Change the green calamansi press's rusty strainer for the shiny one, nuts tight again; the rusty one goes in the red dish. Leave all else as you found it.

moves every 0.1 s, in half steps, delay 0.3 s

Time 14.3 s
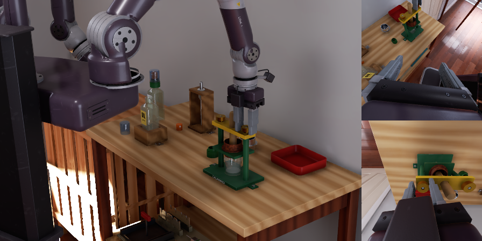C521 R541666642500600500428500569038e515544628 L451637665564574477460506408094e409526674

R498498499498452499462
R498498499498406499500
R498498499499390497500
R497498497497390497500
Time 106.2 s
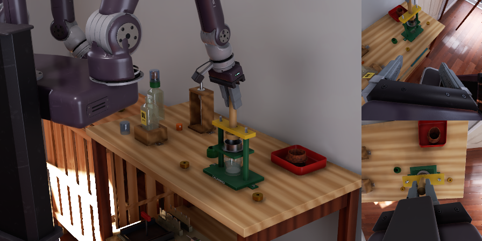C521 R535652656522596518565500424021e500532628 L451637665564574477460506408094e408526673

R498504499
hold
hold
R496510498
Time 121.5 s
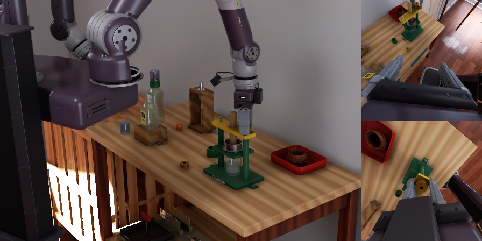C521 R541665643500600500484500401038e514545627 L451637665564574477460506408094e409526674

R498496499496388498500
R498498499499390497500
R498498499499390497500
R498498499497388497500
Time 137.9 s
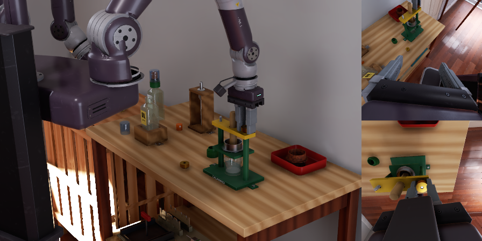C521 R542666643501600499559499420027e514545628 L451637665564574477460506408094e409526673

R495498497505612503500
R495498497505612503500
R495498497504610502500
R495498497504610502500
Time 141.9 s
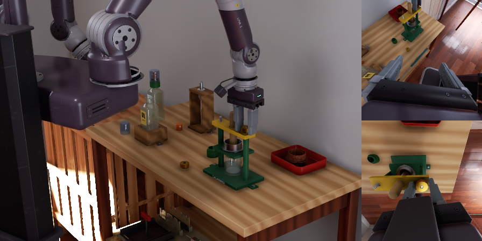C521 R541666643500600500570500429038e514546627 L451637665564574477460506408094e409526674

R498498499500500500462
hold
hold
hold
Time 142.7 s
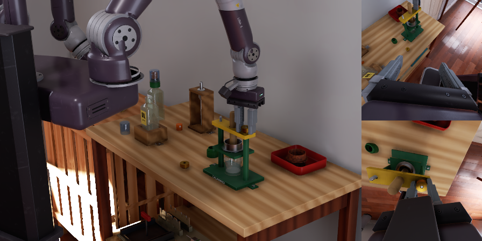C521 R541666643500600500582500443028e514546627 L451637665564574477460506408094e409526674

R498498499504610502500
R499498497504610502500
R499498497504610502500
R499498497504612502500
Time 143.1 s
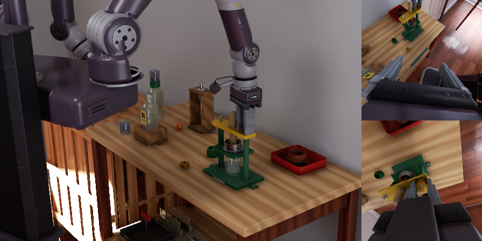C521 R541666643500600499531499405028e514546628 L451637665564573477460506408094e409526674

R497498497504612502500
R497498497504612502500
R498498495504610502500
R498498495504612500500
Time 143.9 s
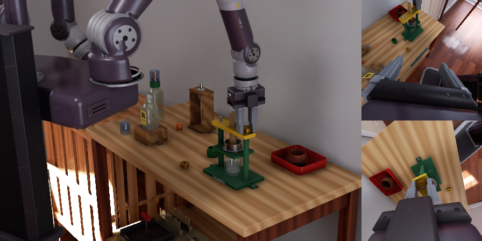C521 R542666643500600500402500478027e514546627 L451637665564574477460506408094e409526674

R497498497504604502500
R497498497502566501500
R497498497500528500500
R496498498500510500500
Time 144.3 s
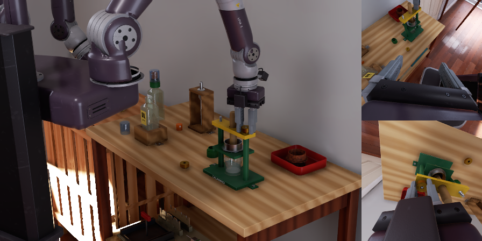C521 R542666643500600500412500548027e514546627 L451637665564574477460506408094e409526674

hold
hold
R498498499500504500515
hold
hold
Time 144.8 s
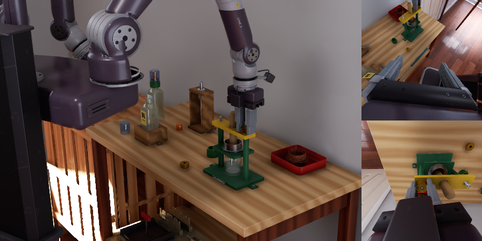C521 R541666643500600500429500571027e514546627 L451637665564574477460506408094e409526674

hold
R498496499
R496486498
R496470498500498500500
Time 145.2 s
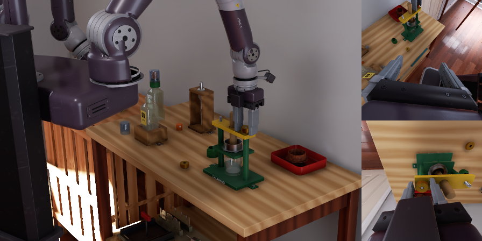C521 R541666643500600500430500572042e514546627 L451637665564574477460506408094e409526674

R496446498500488500500
R493428501500472500500
R476432513500444500500
R456448528498416499500
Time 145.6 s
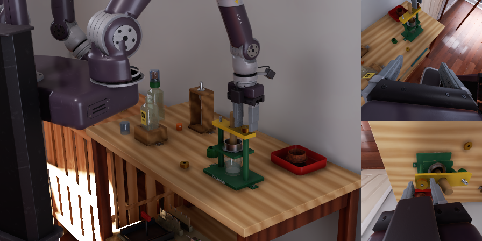C521 R541662643500600500429500571042e513543627 L451637665564574477460506408094e409526674

R437468541498402499500
R427484548498400499500
R421494552498398499500
R421498552498398499500
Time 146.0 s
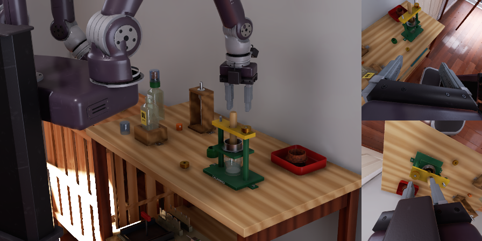C521 R536649647500600500405500530042e506533626 L451637664564574477460506408094e409526674

R419500551500398500500
R422504550500398500500
R428514546500398500500
R433524544500396500500
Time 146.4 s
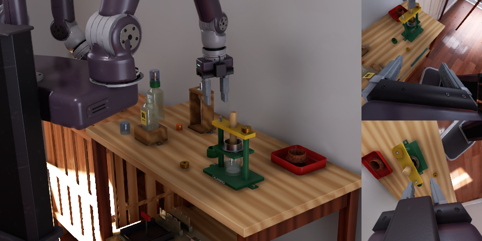C521 R520648659501600499410500456042e496530632 L451637665564574477460506408094e409526674

R441540537500396500500
R453554531500398500500
R466574522501400498500
R476590513501402498500
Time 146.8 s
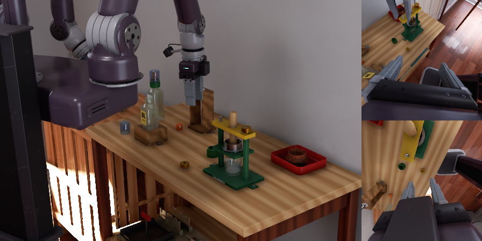C521 R505652669500600500467500406042e488532640 L451637665564574477460506408094e409526674

R486602507501406498500
R495608502501412498500
R498606499501418498500
R499598497501424498500
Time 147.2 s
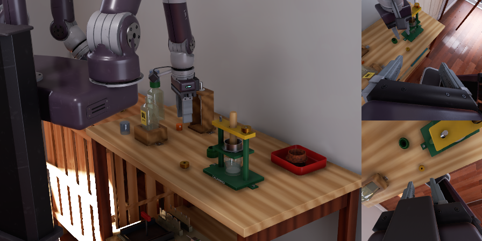C521 R499669673500600499540499408042e486544649 L450637665564574477460506408094e409526674

R499574497501442498500
R499548497501462498500
R499522497501482498500
hold
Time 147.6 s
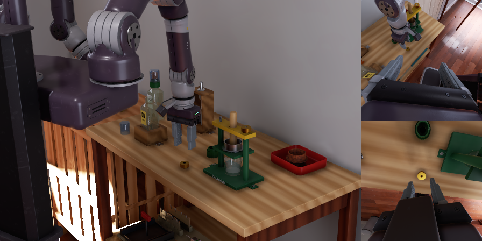C521 R499691673500600499584500446042e489564656 L451637665564574477460506408094e409526673

hold
hold
hold
hold
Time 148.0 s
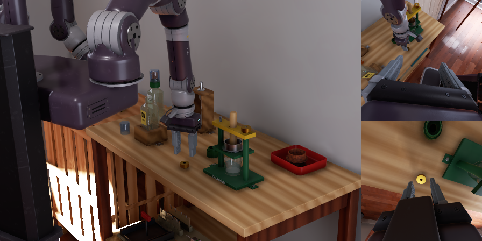C521 R499695673500600500590500456042e489570657 L450637665564573477460506408094e409526674

R501500498
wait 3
R498508499500508500500
R496520498500516500500
R495532497502518501500
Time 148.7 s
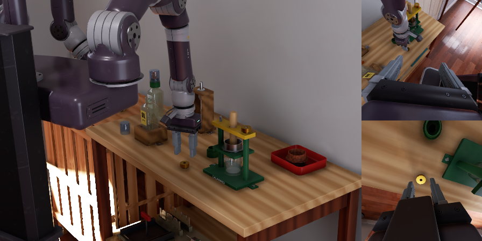C521 R499695673500600500590500456042e490570657 L451637665564573477460506408094e409526674

R495540496502514501500
R497534497500508500500
R498524499
R500514500
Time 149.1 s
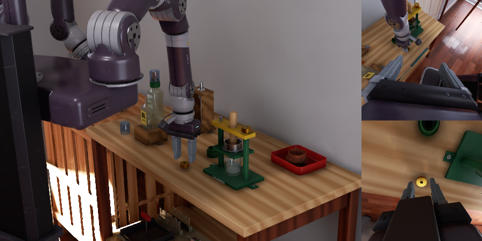C521 R498701673500600500585500447042e490574657 L450637665564574477460506408094e409526674

R499506497
hold
R498500499
R500498500500500500460
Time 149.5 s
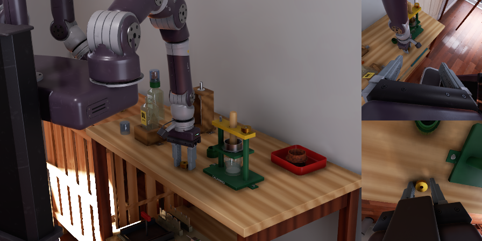C521 R498706673500600499584500445042e490580658 L451637665564574477460506408094e409526674

R500498500500500500460
R499498497500500500472
hold
hold
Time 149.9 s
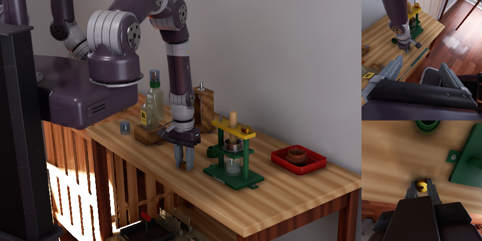C521 R498706673500600499584500445028e490581658 L450637665564573477460506408094e409526674

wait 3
R500488500501496498500
R500474500501486498500
R501450498500454500500
R503430497498422499500
R506420496499404497500
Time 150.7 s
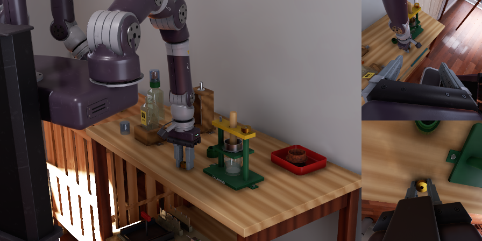C521 R498706673500600500584499446028e490580658 L451637665564574477460506408094e409526674

R506420496499400497500
R506420496499398497500
R509422495497398497500
R516424494497398497500
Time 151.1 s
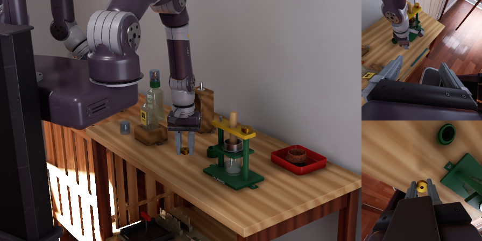C521 R499692673500600500600500493028e490567656 L451637665564573477460506408094e409526674

R521428492496400498500
R530430492498398499500
R540436490499398497500
R550442488497400497500
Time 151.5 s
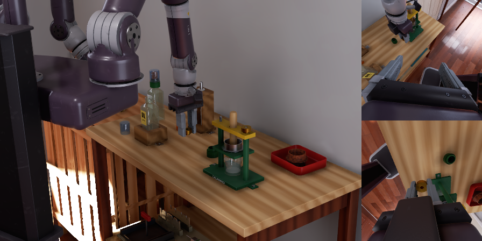C521 R501676672501600501577499564028e490552652 L450637665564573477460506408094e409526674

R558446485497400497500
R563452483499404497500
R566460482499410497500
R552472487499432497500
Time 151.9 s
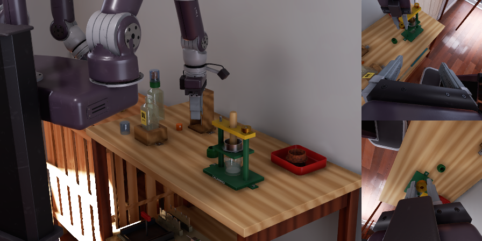C521 R510662670500600500511500599028e492541645 L451637665564573477460506408094e409526674

R535482492499456497500
R516492494499478497500
hold
hold
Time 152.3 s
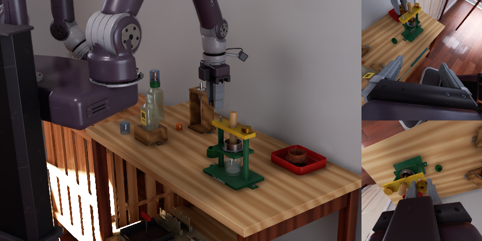C521 R523654667499600500450499587028e498537639 L451637665564573477460506408094e409526674

hold
hold
R500506500
R502516501
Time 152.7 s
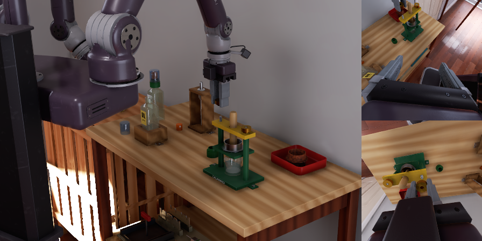C521 R525653666500600500442500581028e499537638 L451637665564574477460506408094e409526674

R502530501
R501536503
R500528500
R498516499
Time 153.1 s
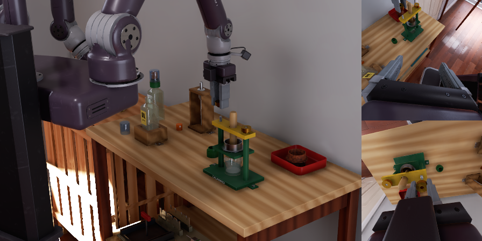C521 R526655667500600500442500581028e500538639 L451637665564574477460506408094e409526674

R496508498
R496508498
hold
R498502499
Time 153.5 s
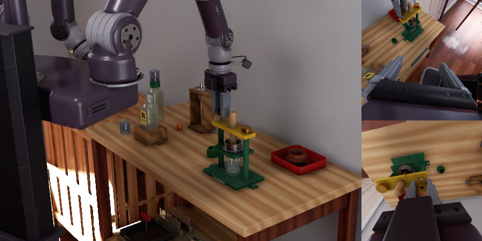C521 R526661667500600500442500581028e501543641 L451637665564574477460506408094e409526674

hold
hold
hold
R499498497
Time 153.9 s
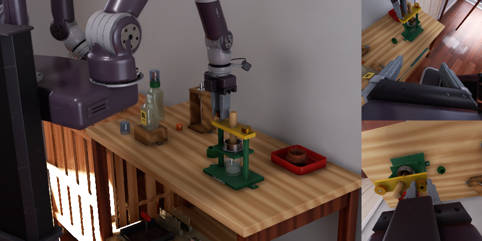C521 R526663667500600500442500581028e502544642 L451637665564574477460506408094e409526674

hold
R498500499
R498502499
R498504499
R498506499
